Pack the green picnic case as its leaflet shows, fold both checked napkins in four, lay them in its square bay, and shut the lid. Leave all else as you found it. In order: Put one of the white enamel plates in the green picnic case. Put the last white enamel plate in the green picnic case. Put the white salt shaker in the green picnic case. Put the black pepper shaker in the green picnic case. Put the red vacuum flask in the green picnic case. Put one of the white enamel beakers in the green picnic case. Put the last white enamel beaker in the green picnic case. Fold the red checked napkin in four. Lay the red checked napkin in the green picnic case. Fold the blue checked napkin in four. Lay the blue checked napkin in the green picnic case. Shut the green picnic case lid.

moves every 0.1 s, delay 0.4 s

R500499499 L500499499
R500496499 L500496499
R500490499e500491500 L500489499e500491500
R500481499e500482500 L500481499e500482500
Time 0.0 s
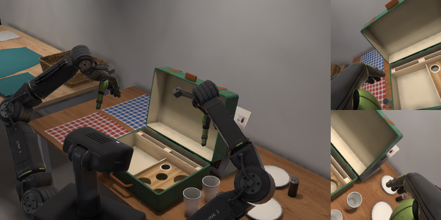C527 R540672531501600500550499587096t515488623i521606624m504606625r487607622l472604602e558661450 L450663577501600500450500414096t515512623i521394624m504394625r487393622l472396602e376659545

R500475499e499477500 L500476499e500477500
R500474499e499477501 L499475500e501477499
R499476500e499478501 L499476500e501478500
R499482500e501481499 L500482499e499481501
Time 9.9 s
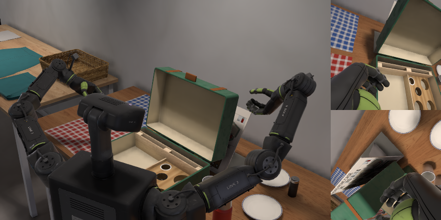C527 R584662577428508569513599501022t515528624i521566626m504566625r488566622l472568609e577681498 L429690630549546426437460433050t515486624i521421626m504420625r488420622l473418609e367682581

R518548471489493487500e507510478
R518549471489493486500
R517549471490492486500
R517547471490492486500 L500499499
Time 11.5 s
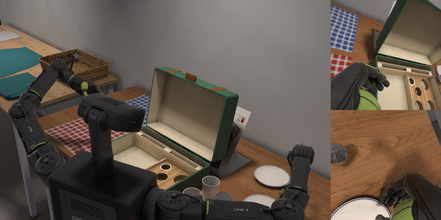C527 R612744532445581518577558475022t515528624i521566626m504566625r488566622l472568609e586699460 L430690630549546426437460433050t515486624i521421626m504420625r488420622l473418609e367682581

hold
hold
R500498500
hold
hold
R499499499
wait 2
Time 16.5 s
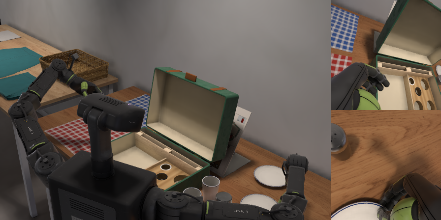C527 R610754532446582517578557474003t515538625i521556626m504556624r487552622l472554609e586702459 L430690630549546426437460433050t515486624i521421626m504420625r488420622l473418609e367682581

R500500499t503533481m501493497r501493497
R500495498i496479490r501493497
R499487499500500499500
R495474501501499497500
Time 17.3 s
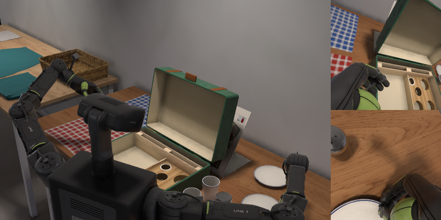C527 R610752532446582517578557474000t516543623i522555626m505555623r488551622l472554609e586701458 L430690630549546426437460433050t515486624i521421626m504420625r488420622l473418609e367682581

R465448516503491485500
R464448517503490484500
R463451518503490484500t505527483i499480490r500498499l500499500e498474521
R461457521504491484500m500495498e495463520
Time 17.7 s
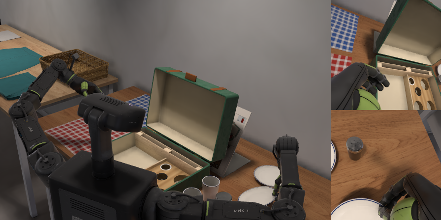C527 R603734535456588516586547481000t516542623i520554625m505554623r488549620l472554609e586697459 L430690630549546426437460433050t515486624i521421626m504420625r488420622l473418609e367682581

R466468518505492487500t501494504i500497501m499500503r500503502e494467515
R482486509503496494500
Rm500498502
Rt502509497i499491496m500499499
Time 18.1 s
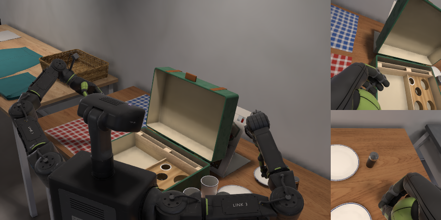C527 R588713543476596515597525495000t514550620i521553625m505553622r488548620l472554609e586690466 L430690630549546426437460433050t515486624i521421626m504420625r488420622l473418609e367682581

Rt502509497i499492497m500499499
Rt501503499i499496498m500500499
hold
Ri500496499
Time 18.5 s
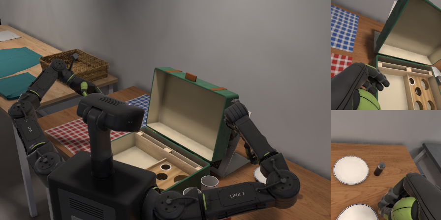C527 R579705548487597518599513502000t514544624i521553626m504553625r488550621l472553609e584681470 L429690630549546426437460433050t515486624i521421626m504420625r488420622l473418609e367682581

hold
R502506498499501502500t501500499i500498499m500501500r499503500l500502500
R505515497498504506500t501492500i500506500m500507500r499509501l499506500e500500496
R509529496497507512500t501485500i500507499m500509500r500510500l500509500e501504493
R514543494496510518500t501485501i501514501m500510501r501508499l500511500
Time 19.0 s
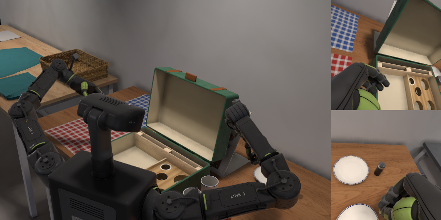C527 R580705548486597518599514502000t514545624i521553626m504553625r488550621l472553609e584681470 L430690630549546426437460433050t515486624i521421626m504420625r488420622l473418609e367682581

R517554493495512522500i500509500r500508500
R518557493495512523500l500506500
R514554493497510519500t500499500i499500499
R510548494498508514500r500501500
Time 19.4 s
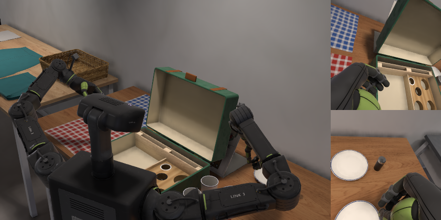C527 R582712547478596516597523497005t515537624i522557626m504559625r487558622l472558609e584682468 L429690630549546426437460433050t515486624i521421626m504420625r488420622l473418609e367682581

R506535496499505508500
R502523498500502504500
R500511499
R500503499
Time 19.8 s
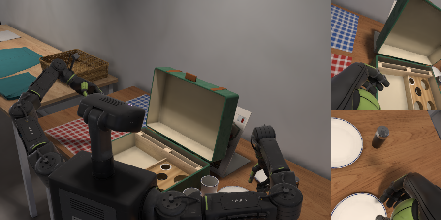C527 R587736545451586516583551479022t515528624i521565626m504565625r487566622l472568609e586691466 L430690630549546426437460433050t515486624i521421626m504420625r488420622l473418609e367682581

hold
hold
hold
R499501499
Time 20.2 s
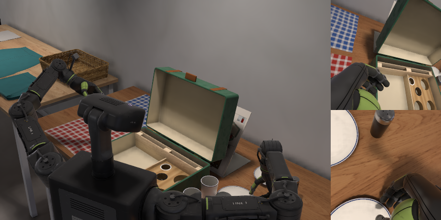C527 R589747544445582518578558475021t515528624i521565625m504565626r487566622l472568609e586695465 L430690630549546426437460433050t515486624i521421626m504420625r488420622l473418609e367682581

R499504499
R500505500
R500504500
R500504500
R500504499500501499500
